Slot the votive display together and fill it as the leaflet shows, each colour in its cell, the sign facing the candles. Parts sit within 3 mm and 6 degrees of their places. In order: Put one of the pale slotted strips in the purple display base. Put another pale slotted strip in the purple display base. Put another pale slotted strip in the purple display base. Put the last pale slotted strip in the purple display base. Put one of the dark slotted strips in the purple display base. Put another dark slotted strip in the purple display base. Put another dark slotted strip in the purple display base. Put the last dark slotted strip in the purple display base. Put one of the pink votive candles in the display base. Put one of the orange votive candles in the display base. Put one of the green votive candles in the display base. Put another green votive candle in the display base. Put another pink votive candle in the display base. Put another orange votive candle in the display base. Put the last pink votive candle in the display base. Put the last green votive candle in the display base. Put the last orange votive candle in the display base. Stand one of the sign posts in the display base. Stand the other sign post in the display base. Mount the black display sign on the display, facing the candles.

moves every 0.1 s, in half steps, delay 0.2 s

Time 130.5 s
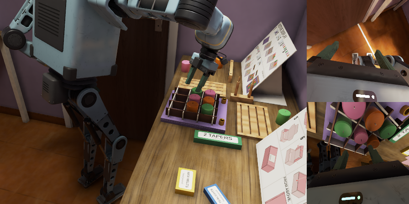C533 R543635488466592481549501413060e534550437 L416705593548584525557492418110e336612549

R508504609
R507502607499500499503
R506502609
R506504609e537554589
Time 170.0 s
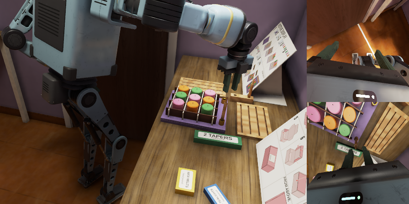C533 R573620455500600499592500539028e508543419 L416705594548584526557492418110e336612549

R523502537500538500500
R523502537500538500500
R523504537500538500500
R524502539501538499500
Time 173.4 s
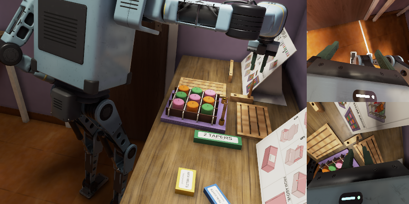C533 R612622500500600499587500451028e567552438 L418705565542584535573492432110e349612505

hold
hold
hold
hold
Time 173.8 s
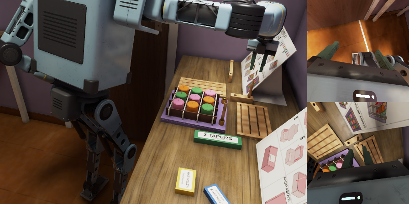C533 R612622500500600499587500451028e566552439 L417705566542584535573492432110e349612506

hold
R499506501500500500504
R499512501
R500516500
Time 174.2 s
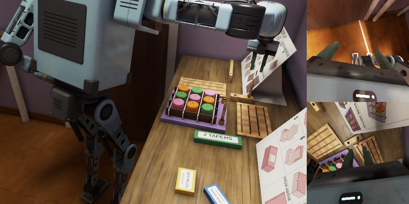C533 R612622500500600499587500451028e566552438 L417705566542584535573492432110e349612506

R500514500
R500508500
hold
hold
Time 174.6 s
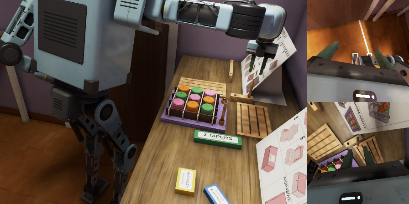C533 R612625500500600499587500451032e567553439 L417705566542584535573492432110e349612506

R500516500
R500534500
R500548500499500501500
R501552501
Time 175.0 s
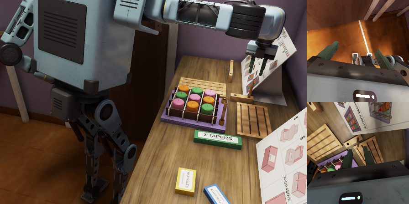C533 R612627500500600499587500451032e567553439 L417705566542584535573492432110e349612506

R501554501
R503554500
R500554500
R500550500
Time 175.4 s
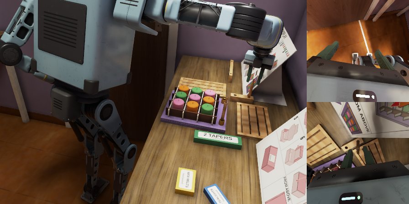C533 R612640500499600499587500451032e569556443 L417705566542584535573492432110e349612506

R500540500
R500530500
R500516500
hold
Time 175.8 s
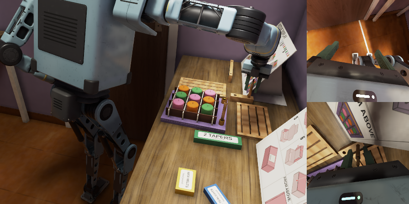C533 R612649500499600499587500451032e570559445 L417705566542584535573492432110e349612506

hold
R500500500500500500468
hold
hold
hold
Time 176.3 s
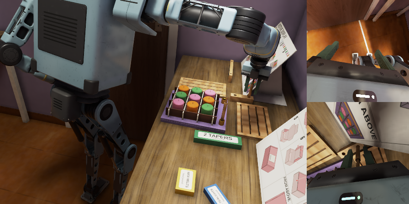C533 R612649500499600499587500451025e570559445 L417705566542584535573492432110e349612506

hold
hold
R500496500
R500482500
R500462500
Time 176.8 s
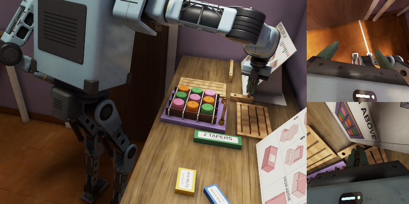C533 R612649500499600499587500451011e570559445 L417705566542584535573492432110e349612506

R500436500
R499416499
R499404499
R499400499
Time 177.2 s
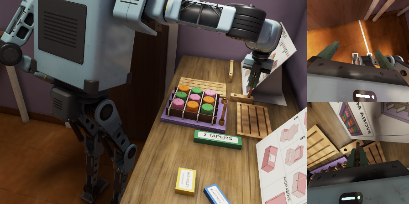C533 R612637500499600499587500451011e568555442 L417705566542584535573492432110e349612506

R493398496
R481402494
R457418487e476486464
R431442480501502501500
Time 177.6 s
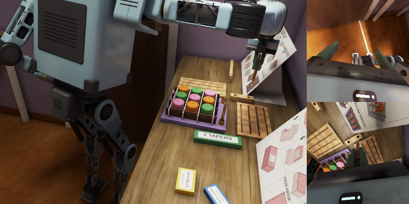C533 R611617499499600499587500451011e566552438 L417705566542584535573492432110e349612506

R413472474
R407498471499502501500
R413524474
R426546477500502500500
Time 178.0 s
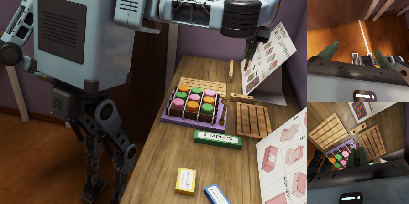C533 R593607494500600499587500450011e557547426 L417705566542584535573492432110e349612506

R450564486
R471570493
R489562498
R497544500
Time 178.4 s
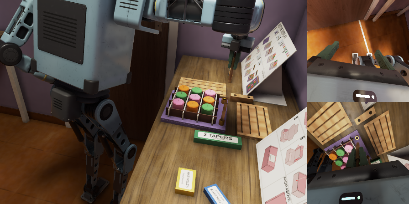C533 R582617491500600499586500449011e552544422 L417705566542584535573492432110e349612506

R500522500
R500508500
hold
hold
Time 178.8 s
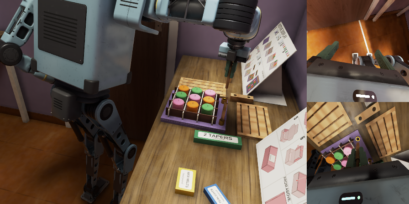C533 R581625490500600499586500449011e553544423 L417705566542584535573492432110e349612506

R500510500
R500520500
R501524501
R501524501
R500526500e506512505
